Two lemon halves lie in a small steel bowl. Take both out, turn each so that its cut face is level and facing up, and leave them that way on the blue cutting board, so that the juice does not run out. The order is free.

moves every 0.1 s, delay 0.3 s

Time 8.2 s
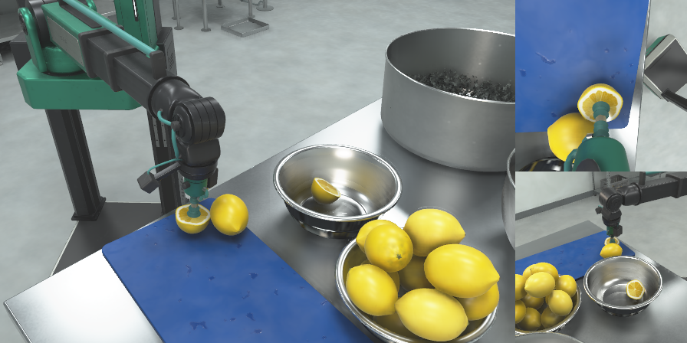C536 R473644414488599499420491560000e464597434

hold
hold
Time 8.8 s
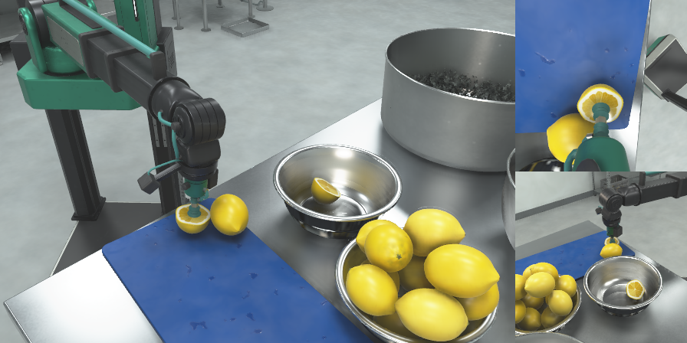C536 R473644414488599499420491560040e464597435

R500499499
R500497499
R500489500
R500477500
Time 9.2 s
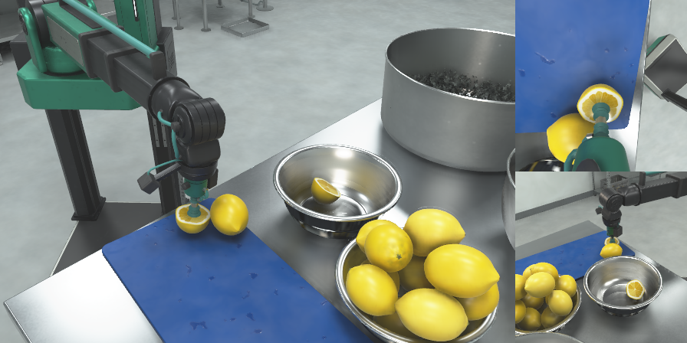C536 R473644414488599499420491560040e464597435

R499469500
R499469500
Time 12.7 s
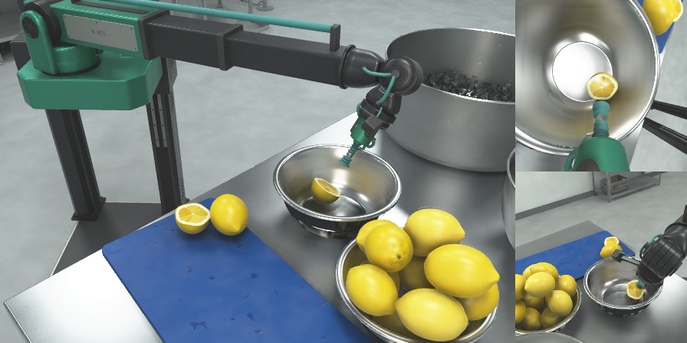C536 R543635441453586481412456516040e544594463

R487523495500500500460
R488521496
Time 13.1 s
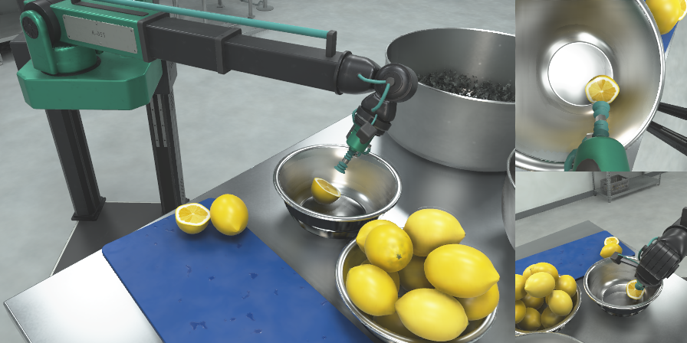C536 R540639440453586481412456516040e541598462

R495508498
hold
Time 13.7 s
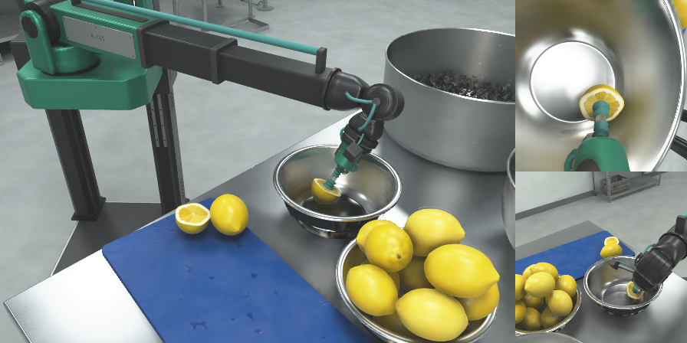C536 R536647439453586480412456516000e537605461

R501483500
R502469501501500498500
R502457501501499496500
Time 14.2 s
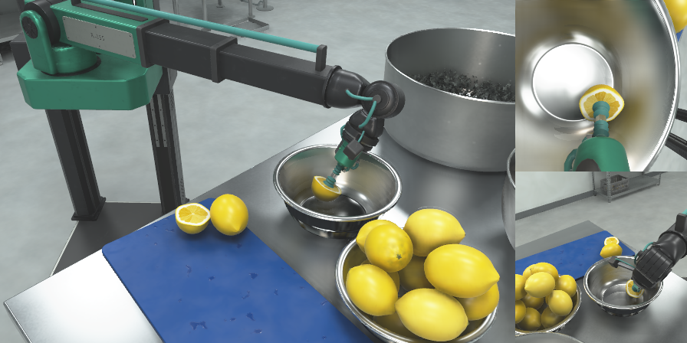C536 R536644438453586481412456516000e537602461

R480458484502499494500
R469468476502498494500
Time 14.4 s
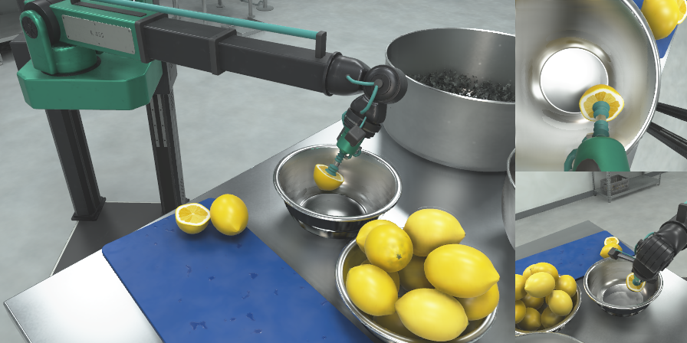C536 R536636439456588481411458515000e536594461

R461483470502498494500
R458493468501499494500
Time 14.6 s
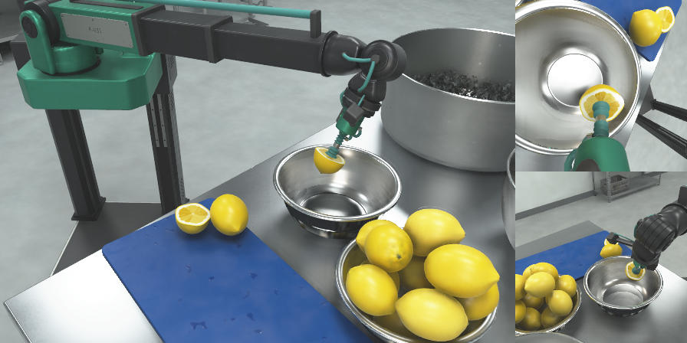C536 R535625437460590482409462514000e533584459

R456499467501499494500
R455500467502498494500
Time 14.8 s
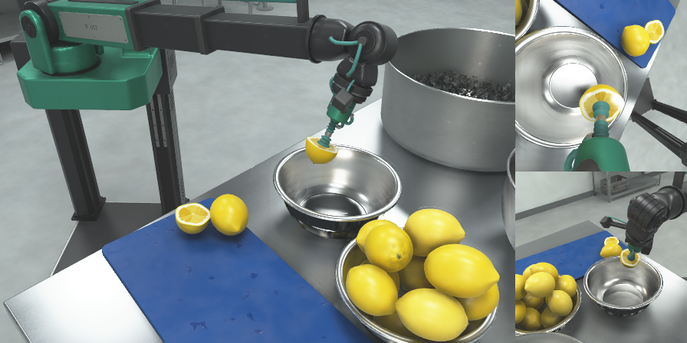C536 R529618433464592483407466512000e526577455

R456500467502498494500
R457500467501499494500
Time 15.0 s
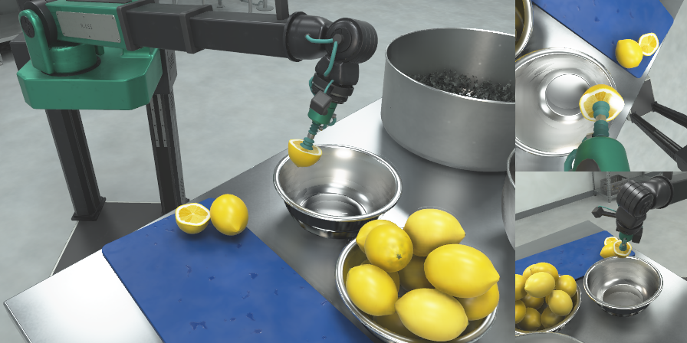C536 R521616426468593484405470511000e516575449

R457500467501499494500
R456501467501499494500
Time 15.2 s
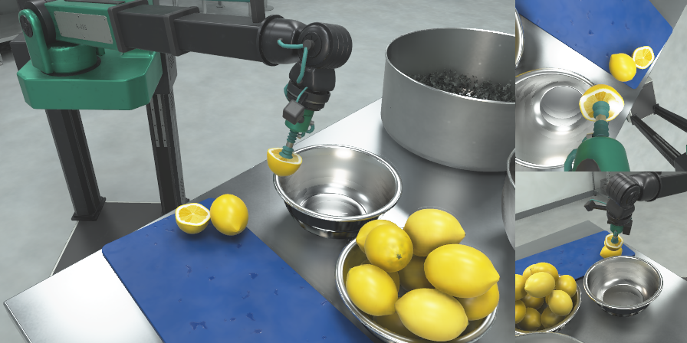C536 R511616419473595485404474509000e506574442

R457507468502498494500
R461516472502498494500
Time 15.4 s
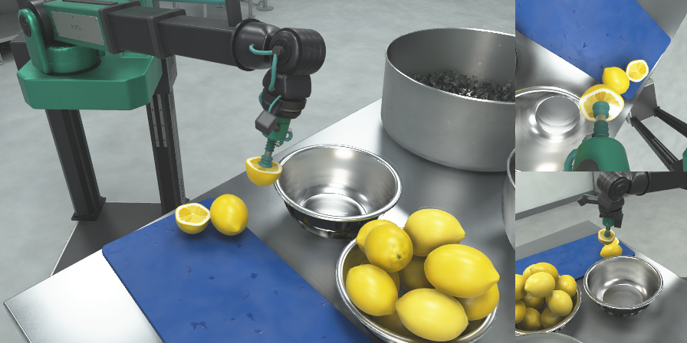C536 R502616412477596486403478508000e496574436

R471530481502499494500
R483541491501499494500
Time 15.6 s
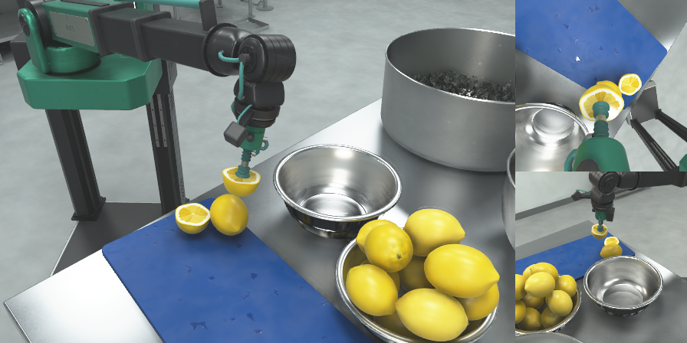C536 R493616405482597487402482507000e486573430

R493541498501499496500
R497534501501499497500
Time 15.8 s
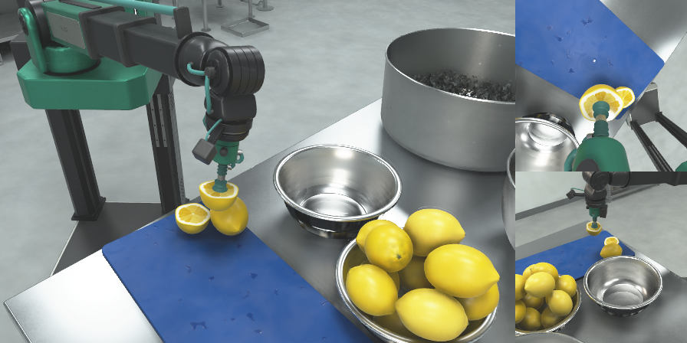C536 R485619398486598488401487505000e476576424

R500523502
R500513502
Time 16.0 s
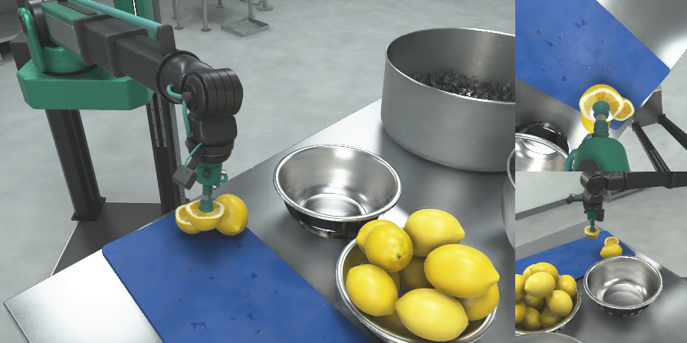C536 R481628396491599489401491504000e471583421

R501507501
R500504500
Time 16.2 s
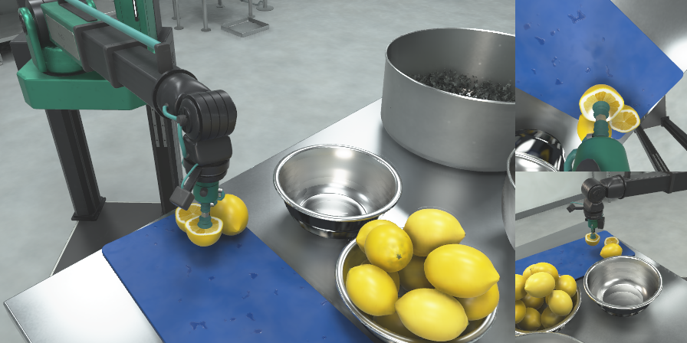C536 R480635396493599490400493504000e469589421

hold
hold
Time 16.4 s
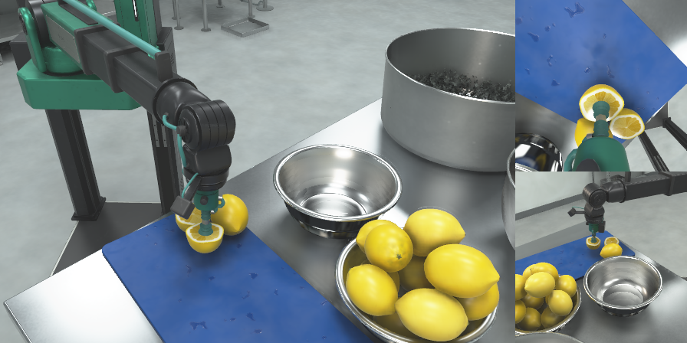C536 R480639396493599490400494503000e469592422

hold
R501505504499500498500
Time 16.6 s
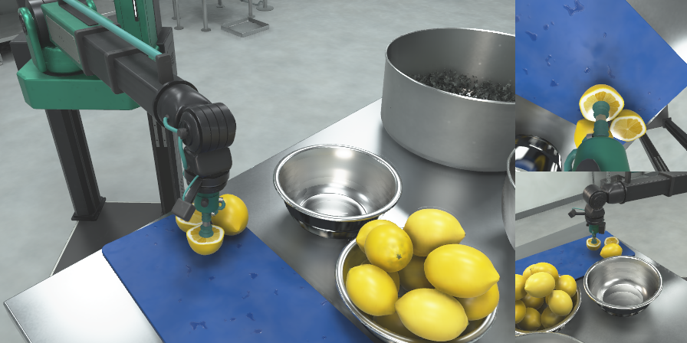C536 R480640397493599490400494503000e469593422

R501509507498500496500
R501510508498500496500
R501507506499500497500
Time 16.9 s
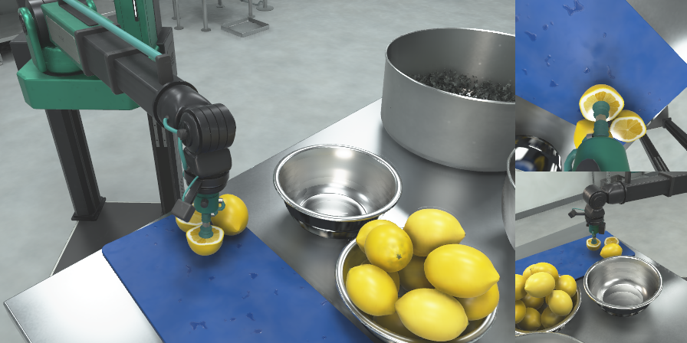C536 R480640396493599490400494503000e469593422

R501505505
R501503504
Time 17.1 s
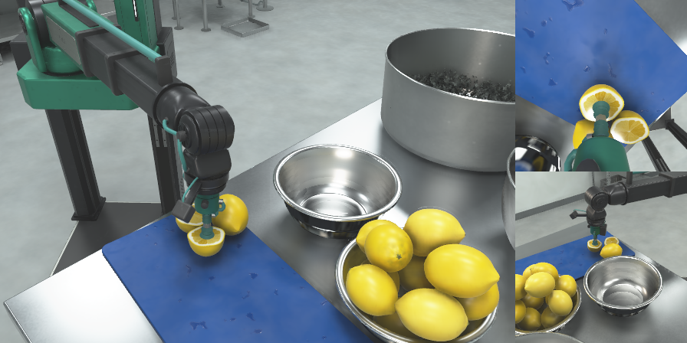C536 R481642398496599489400496503000e468595424

R500503503
hold
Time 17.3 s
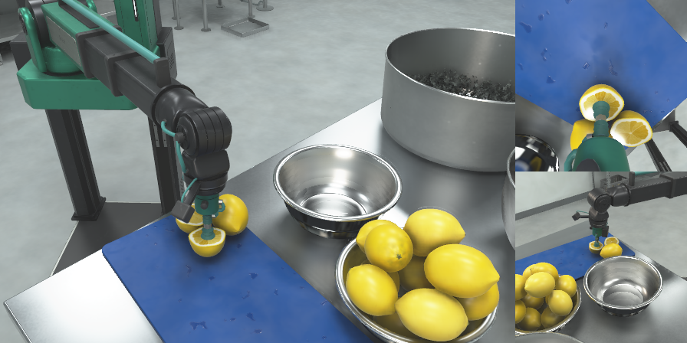C536 R481643399498599488400499504000e467596425

hold
hold
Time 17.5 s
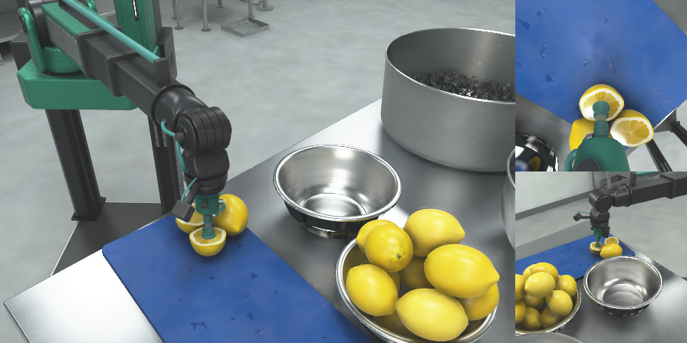C536 R481644400499599488400499504000e467597426

R500502500500500500530
hold
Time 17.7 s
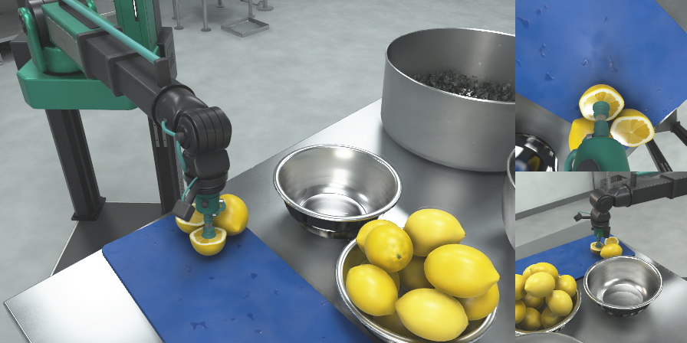C536 R481644400499599487400499504000e467597427

hold
hold
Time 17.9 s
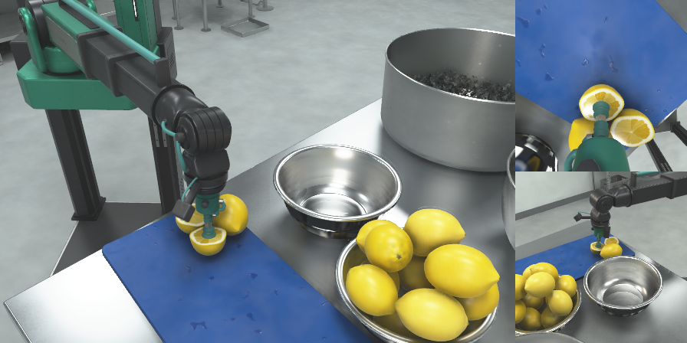C536 R481644400499599487400499504000e467597427

hold
hold
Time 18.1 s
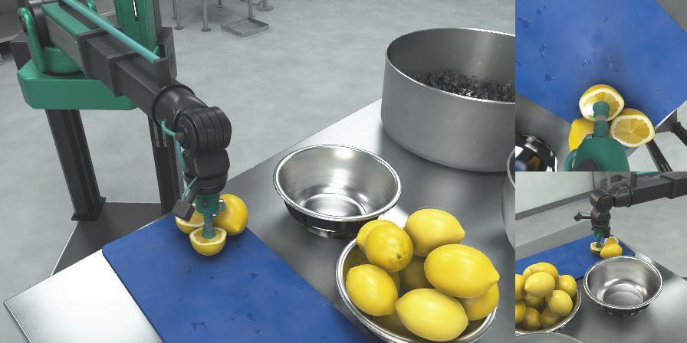C536 R481644400499599487400499504000e467597427

hold
hold
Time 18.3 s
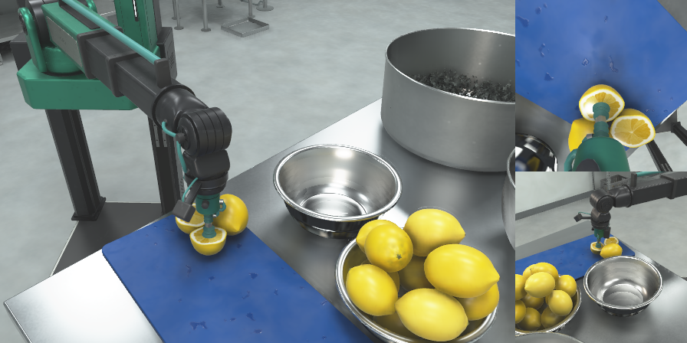C536 R481644401499599487400499504040e467597427

R500499500
R500497500
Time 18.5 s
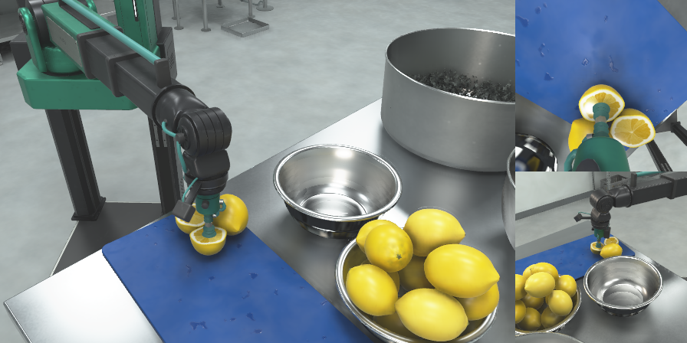C536 R481644401499599487400499504040e467597427

R500486500
R500469500
R499459500
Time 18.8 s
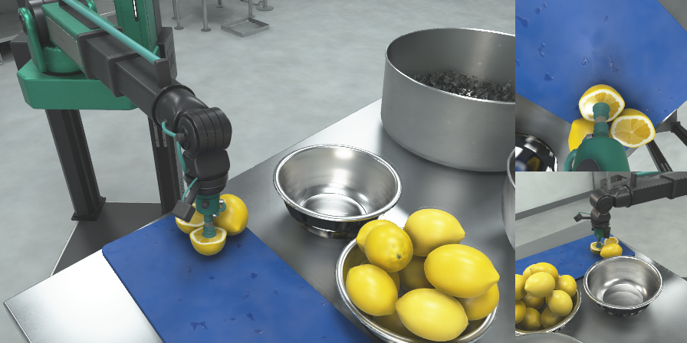C536 R481644401499599487400499504040e467597427

R499460500
R500470500
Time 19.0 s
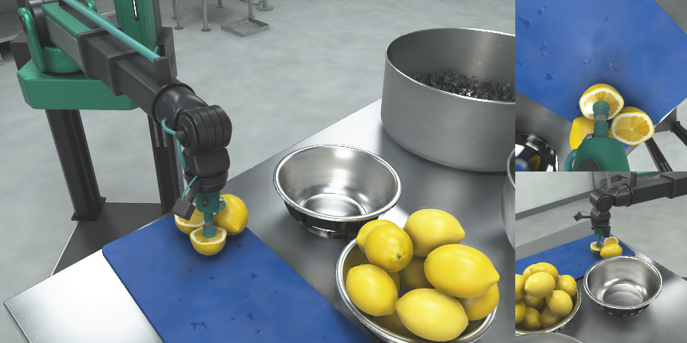C536 R481642401499599487400499504040e467595427

R500485500
hold
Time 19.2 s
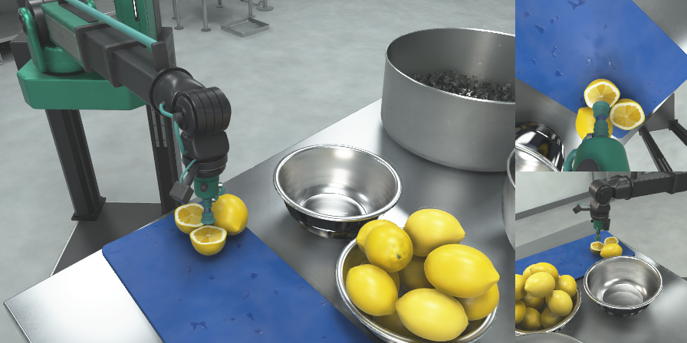C536 R481634401499599487400499503040e467588427

R500500499
hold
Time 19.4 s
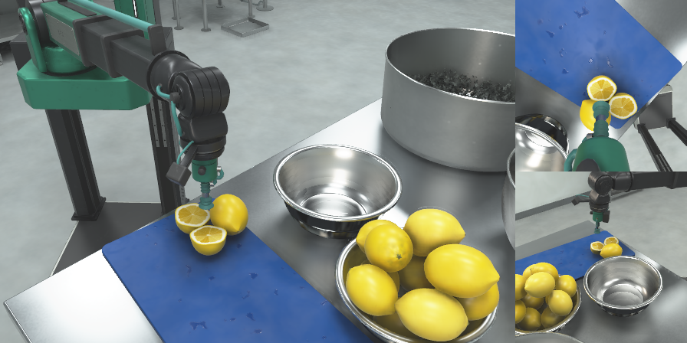C536 R481627401499599487400499504040e467582427

hold
hold
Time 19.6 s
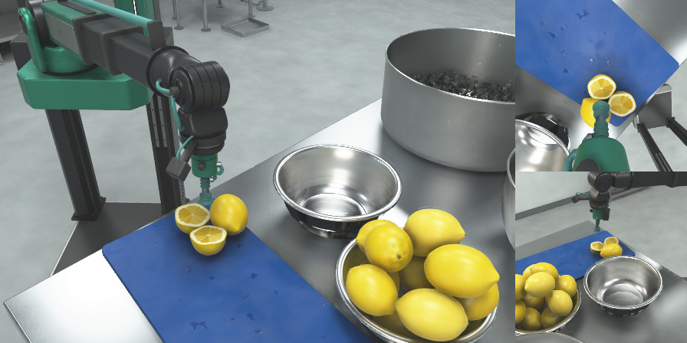C536 R481626401499599487400499503040e467581427

hold
hold
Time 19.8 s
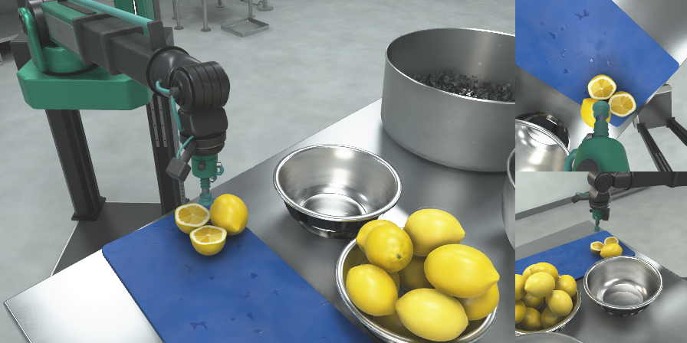C536 R481626400499599487400499504040e467581427

hold
hold
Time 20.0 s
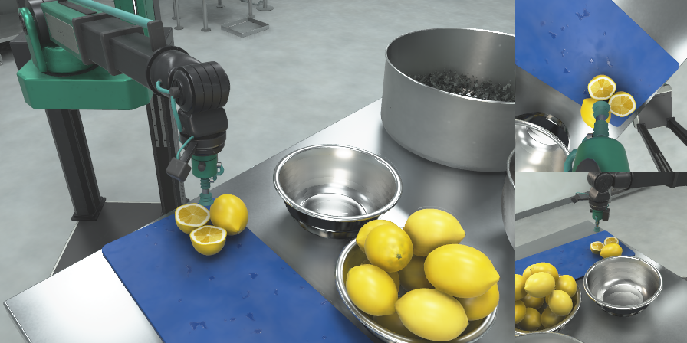C536 R481626400499599487400499504040e467581427

hold
hold
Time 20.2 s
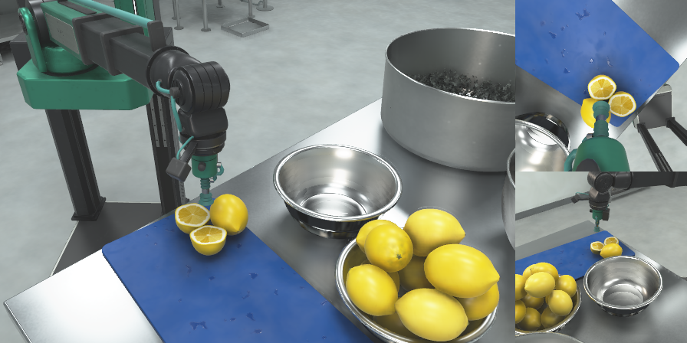C536 R481626400499599487400499504040e467581427

done
